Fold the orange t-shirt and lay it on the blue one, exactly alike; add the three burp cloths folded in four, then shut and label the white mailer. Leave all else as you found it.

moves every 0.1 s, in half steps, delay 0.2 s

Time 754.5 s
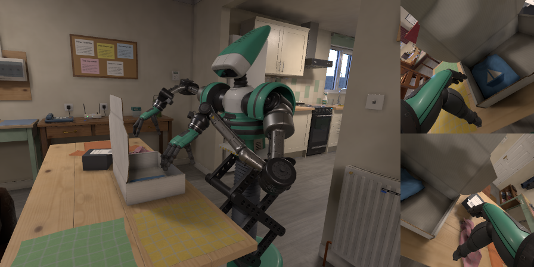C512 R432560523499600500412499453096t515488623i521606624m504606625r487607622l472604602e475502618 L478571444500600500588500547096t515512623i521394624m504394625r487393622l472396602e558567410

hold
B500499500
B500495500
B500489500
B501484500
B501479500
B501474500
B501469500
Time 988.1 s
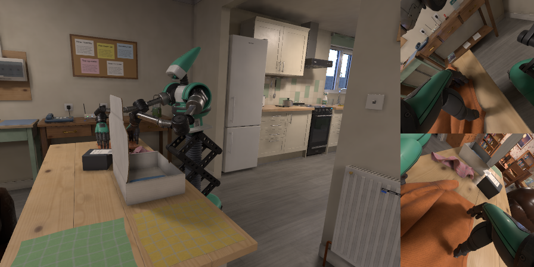C512 R353594584500600500546500411094t515492624i521601626m504601625r487601622l472601604e385542673 L390594614500600500546500411074t515498625i521409626m504409626r488407622l473406608e472553551

Lt500498500m500501500r500505500l500504501
L500498500t500494500i500503500m500502500r500506500l500505502
Lt500490500i500505500m500503499
Lm500503500r500503500l500503501
R502498501 Lt500496500i500503500m500503500r500504500l500504500
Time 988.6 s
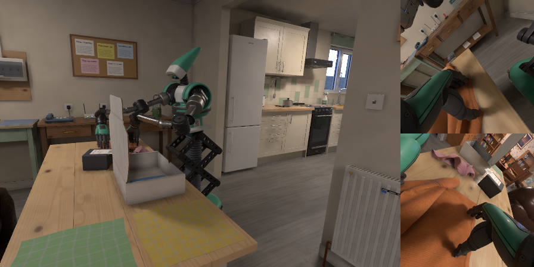C512 R353596584500600500546500411094t515492624i521601626m504601625r487601622l472601604e386542672 L390596614500600500546500411070t515495625i521410626m504410625r488412622l473410609e472553551

Li500503500m500504500r500506500l500505500
Lm500504500r500506500l500505499
Lt500501500
Lm500502500r500503500l500502500
Li500501500
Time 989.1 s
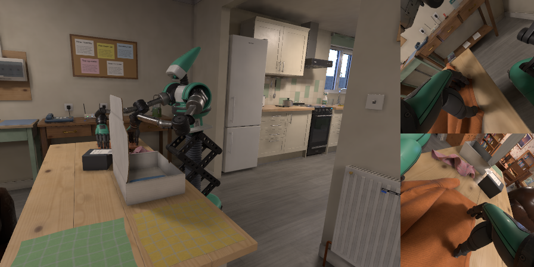C512 R353596584500600500546500411094t515492624i521601626m504601625r487601622l472601604e386542673 L390596614500600500546500411058t515489625i521415626m504415625r488419622l473418609e472553551

Ll500501500
R500500500 L500500500
L500502500
R500502500 Lt500501500
L502502501
R500502500 L500502500
L500502500
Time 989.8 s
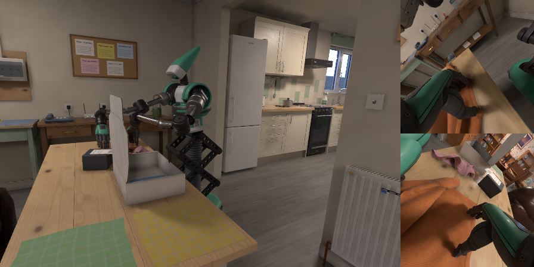C512 R353596584500600500546500411094t515492624i521601626m504601625r487601622l472601604e386542672 L390596614500600500546500411058t515490625i521416626m504417625r488421622l473419609e472554551

hold
R502500501
hold
hold
hold
R493500500 L503502502
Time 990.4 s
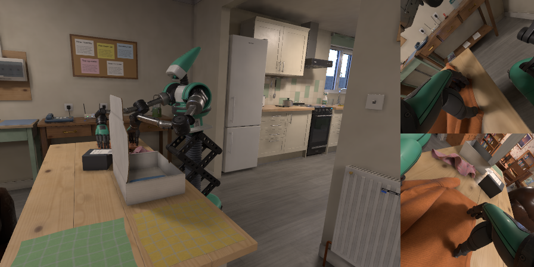C512 R353597584500600500546500411094t515492624i521601626m504601625r487601622l472601604e386543673 L390597614500600500546500411059t515490625i521416626m504417625r488421622l473419609e472554552

R484500500 L506502506
R479500499 L508500507
R477500500 L510502506
R478500501 L510502506
R487500502 L510502506
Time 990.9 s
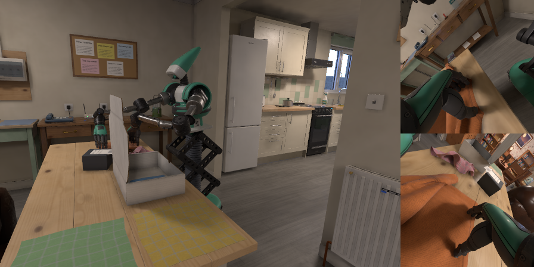C512 R349597585501600500546499411094t515492624i521601626m504601625r487601622l472601604e387539669 L391597615500600500546500411059t515490625i521416626m504417625r488421622l473419609e473554551

hold
L502502504
hold
hold
Lr500501500
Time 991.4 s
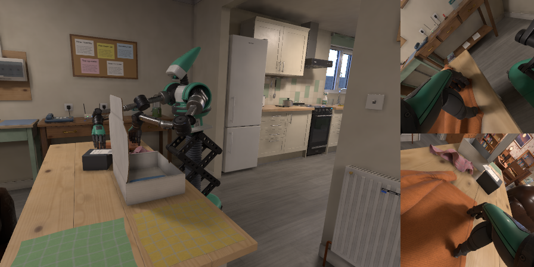C512 R347597585500600500546499411094t515492624i521601626m504601625r487601622l472601604e390533662 L393597616500600500546500411058t515490625i521417626m504417625r488421622l473419609e474554551

R498498499501500503500
R495498497499502506500
R503498499495502511500
R511498505492502516500
R516498505490502520500
R517496503487504522500
